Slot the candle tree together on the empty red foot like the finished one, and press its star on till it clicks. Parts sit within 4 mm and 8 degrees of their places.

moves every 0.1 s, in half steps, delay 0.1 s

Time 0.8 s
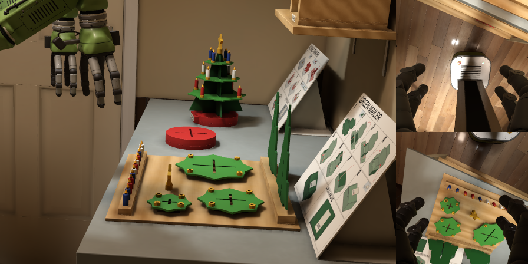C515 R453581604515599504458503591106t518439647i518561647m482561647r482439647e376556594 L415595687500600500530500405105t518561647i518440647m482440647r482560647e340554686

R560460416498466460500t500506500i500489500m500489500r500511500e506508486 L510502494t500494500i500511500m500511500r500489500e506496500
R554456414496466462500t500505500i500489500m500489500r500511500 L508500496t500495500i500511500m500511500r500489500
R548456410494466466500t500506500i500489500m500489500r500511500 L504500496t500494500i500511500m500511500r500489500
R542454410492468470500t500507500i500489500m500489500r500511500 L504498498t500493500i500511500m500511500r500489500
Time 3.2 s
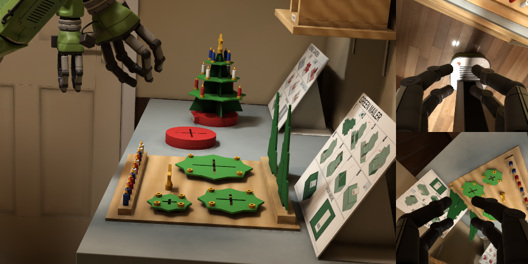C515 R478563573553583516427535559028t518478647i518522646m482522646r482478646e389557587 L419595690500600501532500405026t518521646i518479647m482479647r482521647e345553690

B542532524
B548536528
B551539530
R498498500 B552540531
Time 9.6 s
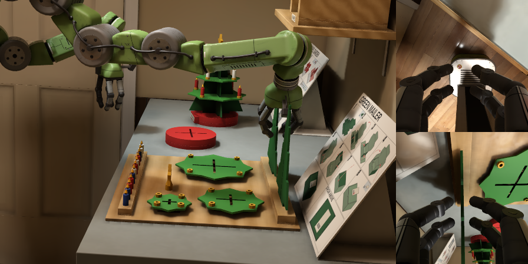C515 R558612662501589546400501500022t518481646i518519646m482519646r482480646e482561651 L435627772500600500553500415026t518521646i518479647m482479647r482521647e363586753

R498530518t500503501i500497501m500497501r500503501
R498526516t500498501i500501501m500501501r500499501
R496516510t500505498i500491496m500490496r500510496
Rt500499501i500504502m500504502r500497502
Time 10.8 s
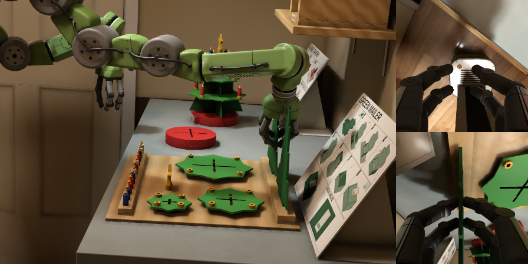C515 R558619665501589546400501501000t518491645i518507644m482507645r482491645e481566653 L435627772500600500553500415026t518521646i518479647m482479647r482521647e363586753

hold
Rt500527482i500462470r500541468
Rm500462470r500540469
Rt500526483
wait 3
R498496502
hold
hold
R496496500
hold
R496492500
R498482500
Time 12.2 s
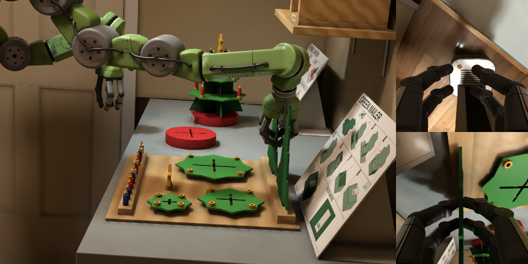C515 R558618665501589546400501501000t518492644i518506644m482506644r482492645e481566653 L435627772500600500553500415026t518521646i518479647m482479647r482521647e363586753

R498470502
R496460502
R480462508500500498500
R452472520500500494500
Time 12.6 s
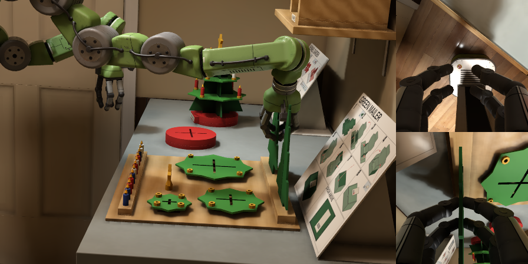C515 R558613666501589546400501501000t518492644i518506644m482506644r482492645e482564653 L435627772500600500553500415026t518521646i518479647m482479647r482521647e363586753

R424484534500498490500
R406488548502498488500
R400488560502496488500e400552532
R402490568504496488500e402544534
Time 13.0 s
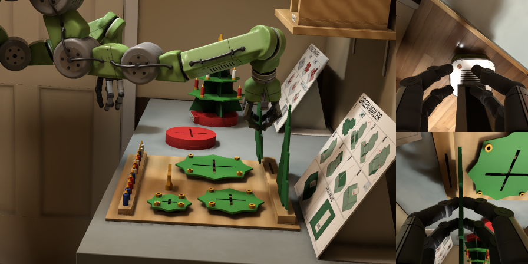C515 R544609672507588546400508501000t518492644i518506644m482506644r482492645e466574658 L435627772500600500553500415026t518521646i518479647m482479647r482521647e363586753

R412492578504496490500
R426496588506496494500
R436496596506496498500
R442498602506494500500
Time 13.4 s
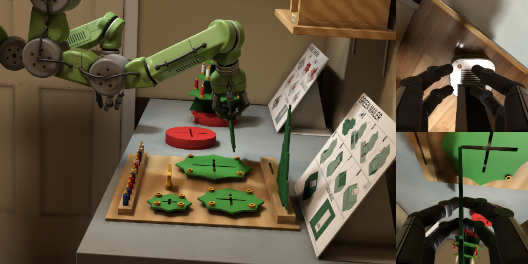C515 R526607688514587548401516499000t518492644i518506644m482506644r482492645e447583665 L435627772500600500553500415026t518521646i518479647m482479647r482521647e363586753

R444498602506494502500 L498498500
R444498600506496506500
R448500602504496508500
R452504604500496510500
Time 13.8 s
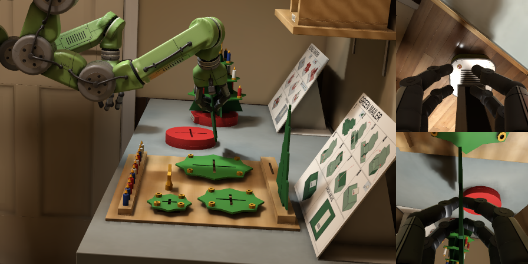C515 R515607709511585551401515497000t518492644i518506644m482506644r482492645e439588671 L435627772500600500553500415026t518521646i518479647m482479647r482521647e363586753

R458510604498496514500
R464514602496498514500
R470514590496498512500
R478510566496498510500
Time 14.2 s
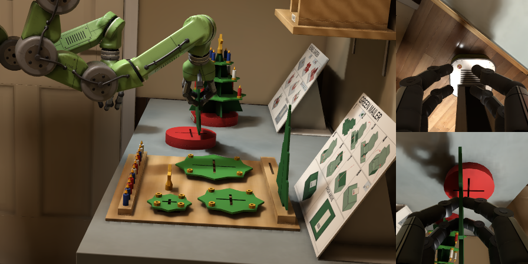C515 R505609732503587550400506494000t518492644i518506644m482506644r482492645e439589678 L435627772500600500553500415026t518521646i518479647m482479647r482521647e363586753

R486506538498498506500
R494502514
R498498502
R498498498
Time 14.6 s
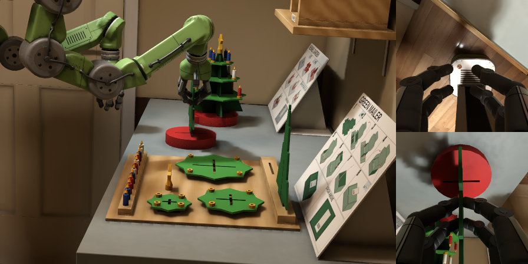C515 R502611741498588547400502493000t518492644i518506644m482506644r482492645e441589682 L435627772500600500553500415026t518521646i518479647m482479647r482521647e363586753

hold
hold
hold
R500500498
hold
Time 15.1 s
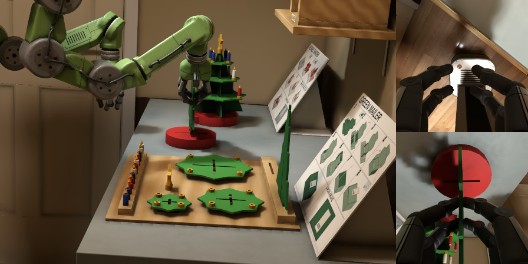C515 R502611741498588548400502493000t518492644i518506644m482506644r482492645e441589682 L435627772500600500553500415026t518521646i518479647m482479647r482521647e363586753

hold
hold
R500504500
R500512500498500502500i500462471r500541468
R500514500
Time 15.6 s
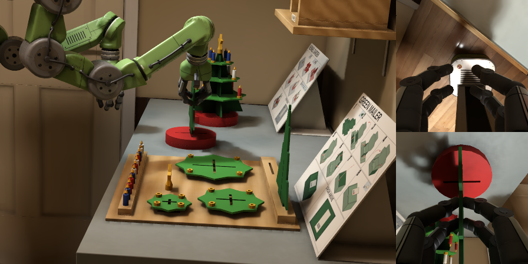C515 R503612741498588548400502493000t518492644i518506644m482506644r482492645e441589681 L435627772500600500553500415026t518521646i518479647m482479647r482521647e363586753

R500512500
hold
hold
hold
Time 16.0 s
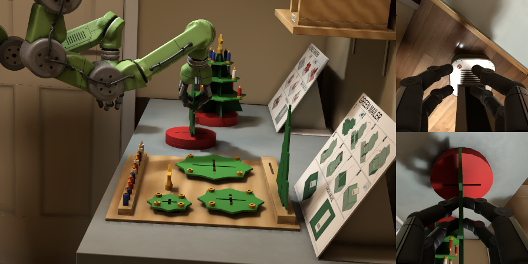C515 R503614741497588547400500493000t518492644i518506644m482506644r482492644e441590682 L435627772500600500553500415026t518521646i518479647m482479647r482521647e363586753

hold
R498506500
R498512500
R498516500
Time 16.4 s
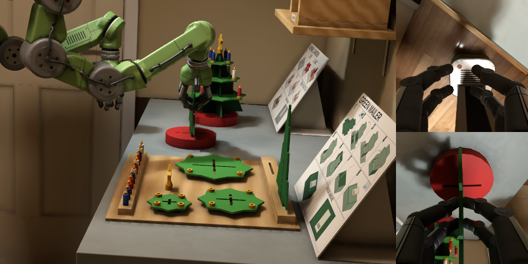C515 R503616741497588547400500493000t518492644i518506644m482506644r482492644e441590682 L435627772500600500553500415026t518521646i518479647m482479647r482521647e363586753

R498514500t500520488i500470480m500469479r500533478
Rt500507497i500488495m500488495r500513495
Rt500499500i500500501m500500501r500500501
R498498498t500499500i500501500m500501500r500499500
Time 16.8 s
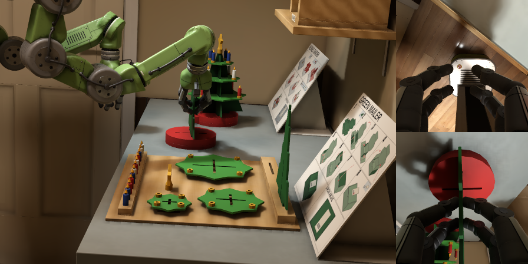C515 R503618742497588547400500493000t518491644i518507645m482507645r482491645e440591681 L435627772500600500553500415026t518521646i518479647m482479647r482521647e363586753

Rt500499499i500501499m500501499r500499499
Rt500499500i500502499m500502499r500499499
Rt500498499i500503499m500502499r500498499
Rt500498500m500502500
Ri500502500m500502500r500498500
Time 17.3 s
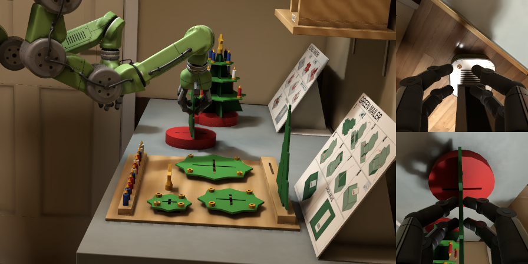C515 R503618741497588547400501493005t518488644i518509644m482510645r482489645e440591681 L435627772500600500553500415026t518521646i518479647m482479647r482521647e363586753

Rt500498501i500504501m500505501r500496501
Rt500497502i500505502m500506502
Rt500497502i500505502r500496501
Rt500497501m500503501
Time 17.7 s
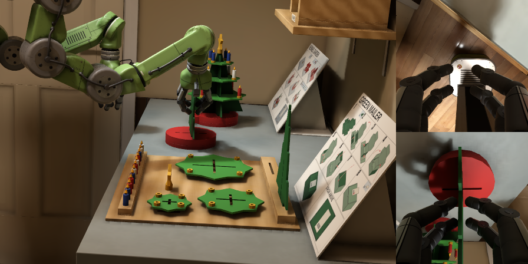C515 R503618741497588547400501493012t518486645i518513645m482514645r482485645e440591681 L435627772500600500553500415026t518521646i518479647m482479647r482521647e363586753

Ri500502501r500498501
hold
Rm500501500
Ri500501500
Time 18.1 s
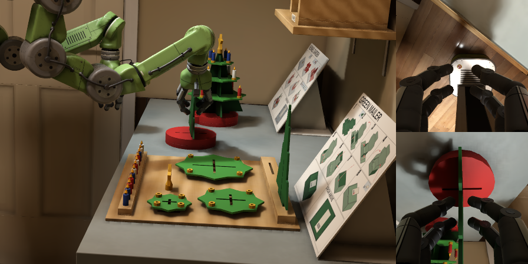C515 R503618741497588547400501493018t518483646i518516646m482516646r482483646e440591681 L435627772500600500553500415026t518521646i518479647m482479647r482521647e363586753

hold
hold
R498482490t500498500i500502500m500502500r500499500
R500462480t500496500i500503500m500504500r500497500
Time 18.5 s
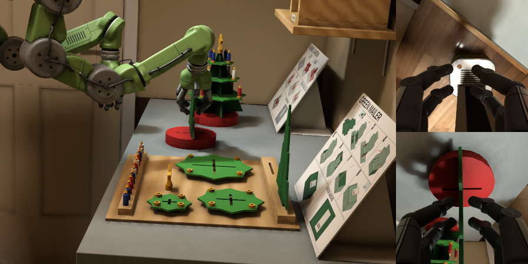C515 R503618741497588547400501493018t518483646i518517646m482517646r482482647e440591681 L435627772500600500553500415026t518521646i518479647m482479647r482521647e363586753

R500446472i500503500
R500442468t500497500i500503500m500503500r500497500
R504448466498502498500r500498500
R510458462494502496500i500502500r500498500
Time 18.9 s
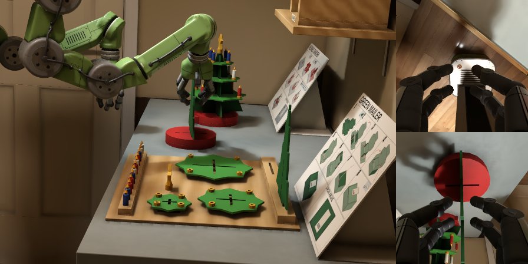C515 R503608736497588547400501493025t518479646i518520646m482521646r482480647e441587680 L435627772500600500553500415026t518521646i518479647m482479647r482521647e363586753

R526480448484502494500m500501500
R540500432476502490500
R548512422468502488500
R552516416464504488500
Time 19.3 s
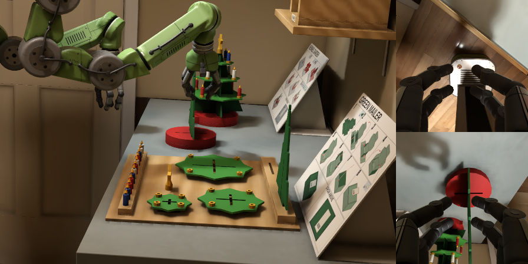C515 R509604725503592538400505494028t518478646i518522646m482522646r482478647e443581679 L435627772500600500553500415026t518521646i518479647m482479647r482521647e363586753

R552518412460506490500
R552520412458506492500
R552518414458506496500
R554516414456506498500
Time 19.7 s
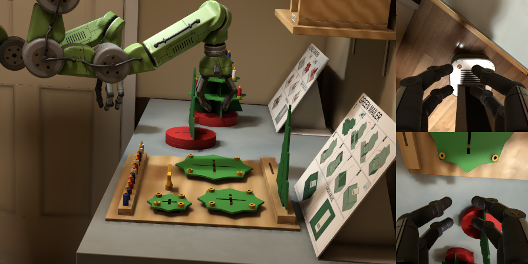C515 R521608706510599512401510495028t518478646i518522646m482522646r482478647e447576678 L435627772500600500553500415026t518521646i518479647m482479647r482521647e363586753

R556514414456508498500e538472508 Le502502500
R556514414456506500500
R554516414456506502500
R552518412456506502500
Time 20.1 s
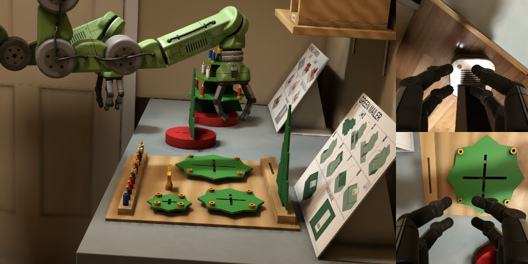C515 R533611686509598480400509497028t518478646i518522646m482522646r482478647e455570680 L435627772500600500553500415026t518521646i518479647m482479647r482521647e363586753

R552518412456504502500
R550518412458504502500
R550518412458504502500
R550518412458504502500
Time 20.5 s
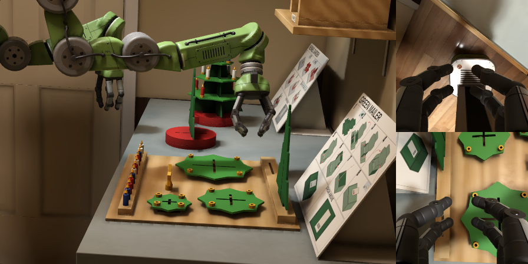C515 R544615667504587451400504499028t518478646i518522646m482522646r482478647e466569680 L435627772500600500553500415026t518521646i518479647m482479647r482521647e363586753

R550520414458502502500
R546520418462500502500e556506496
R534514436470500502500
R522508456478500502500
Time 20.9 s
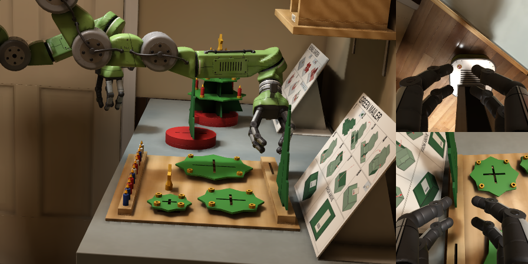C515 R554619648500569428400501501028t518478646i518522646m482522646r482478647e478568680 L435627772500600500553500415026t518521646i518479647m482479647r482521647e363587753

R512500478
hold
hold
hold
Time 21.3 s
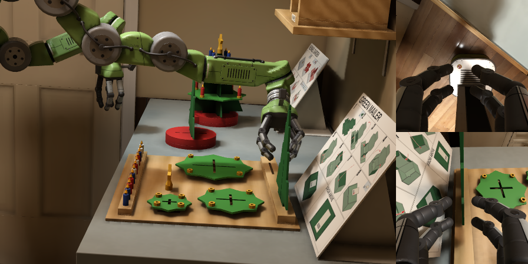C515 R558620641499562421400500501028t518478646i518522646m482522646r482478647e483567679 L435627772500600500553500415026t518521646i518479647m482479647r482521647e363587753

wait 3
R496498502
R496498502
hold
hold
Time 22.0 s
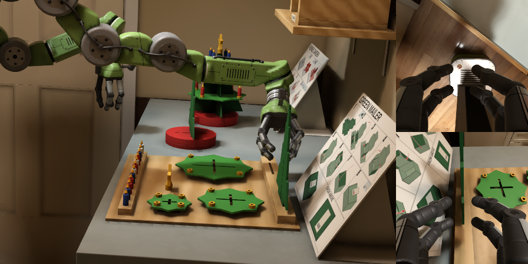C515 R558620642499562422400500501028t518478646i518522646m482522646r482478647e483567679 L435627772500600500553500415026t518521646i518479647m482479647r482521647e364587753

R496508486498500500500
R496518472t500501500i500499500m500499500r500501500
R496524466498500500500t500504499i500493498m500493498r500508498
R496524468t500501501i500498500m500498500r500502500
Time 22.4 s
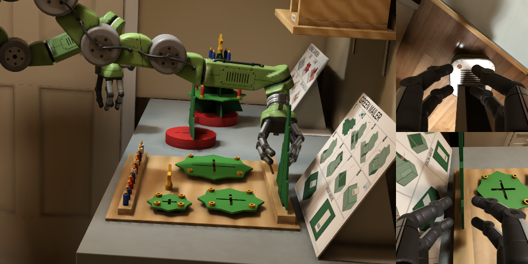C515 R558623638499561421400500501027t518479646i518522646m482522646r482478647e483569678 L435627772500600500553500415026t518521646i518479647m482479647r482521647e364587753

R496520470t500503500i500495499m500495499r500506499
R496518474t500513496i500482493m500482493r500518493
R496516476t500504500i500497501m500497501r500503501
R496514478t500507498i500491497m500491497r500509497
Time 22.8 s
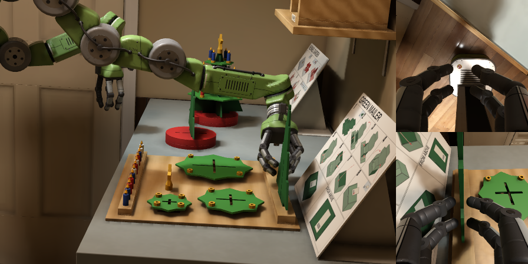C515 R557628632499561421400500501007t518487644i518510643m482510643r482490643e483571675 L435627772500600500553500415026t518521646i518479647m482479647r482521647e364587753

Rt500513494i500481491m500481491r500520490
R498500496t500497502i500505502m500505502r500495502
Ri500509504m500509504r500492503
Rt500506498i500491497m500490497r500511496
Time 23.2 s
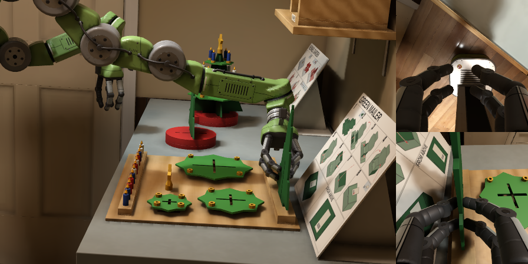C515 R557630629499561421400500501004t518489645i518509644m482510644r482490644e483572674 L435627772500600500553500415026t518521646i518479647m482479647r482521647e364587753

Rt500522488i500469482m500469482r500532482
Rt500532480i500457468m500457468r500543468
Rt500527482i500462471m500461470r500539470
Ri500463472m500462472
Rt500526483r500538471
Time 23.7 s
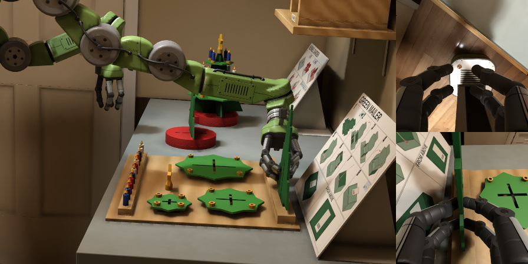C515 R557630629499561421400500501000t518492644i518507643m482507644r482493644e483572673 L435627772500600500553500415026t518521646i518479647m482479647r482521647e364587753

hold
Rm500462471
hold
hold
hold
R496494502
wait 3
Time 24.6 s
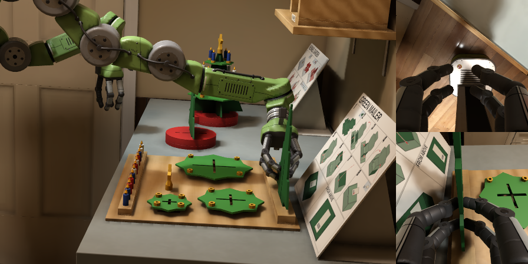C515 R557629629499561421400500501000t518493644i518507643m482507644r482493644e483572674 L435627772500600500553500415026t518521646i518479647m482479647r482521647e364587753

R496488500
R496476500
R496464500
R496456506 L496500502
R488456528498490500500 L498502510500496500500
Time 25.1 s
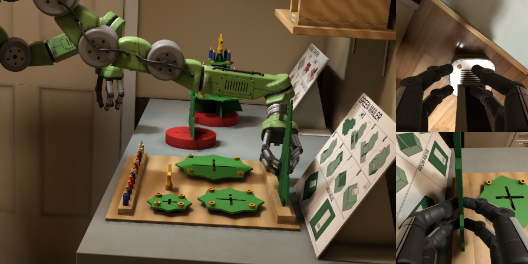C515 R557626629499561421400500501000t518493644i518507643m482507644r482493644e482572673 L435627772500600500553500415026t518521646i518479647m482479647r482521647e364587753

R478454556498478500500 L500504520500494500500
R468452578500468500500 L500504530500490500500
R464446590500464498500 L498506534500488498500
R462448594498462500500 L500506536500488498500
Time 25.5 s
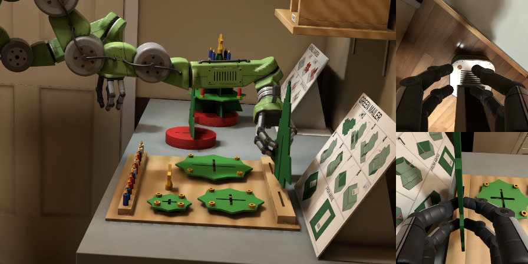C515 R554616639511561422401500486000t518493644i518507643m482507644r482493644e470575677 L435627776500600500556500417026t518521646i518479647m482479647r482521647e365587754

R464448596498462500500 L502506536500488500500
R468448596500462500500 L502508536500488500500
R468448596500462500500 L502508536502488500500
R468448594498462500500 L500506538502488500500
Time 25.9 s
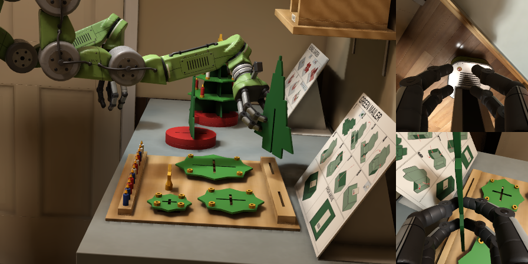C515 R547605660534561428409501459000t518493644i518507643m482507644r482493644e454579682 L436629783500600499564500423026t518521646i518479647m482479647r482521647e368588755

R468448594500462500500 L500508538500488500500
R468448594500462500500 L502506538500488498500
R470446596500462500500 L502506536500488498500
R472448594500462500500 L502508536502488500500
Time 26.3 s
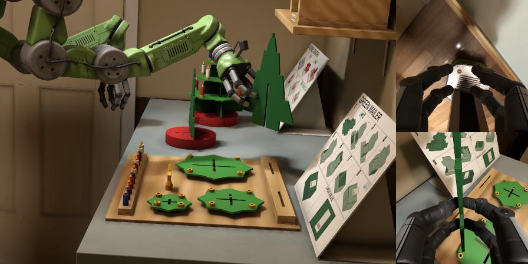C515 R541594680553561440424501435000t518493644i518507643m482507644r482493644e443579684 L437631792500600499570500429026t518521646i518479647m482479647r482521647e371589758

R474450588500464500500 L502508536502488500500
R478462568500472500500 L500506528500490500500
R484474546500480500500 L500502518500494498500
R492486524500488500500 L498500508
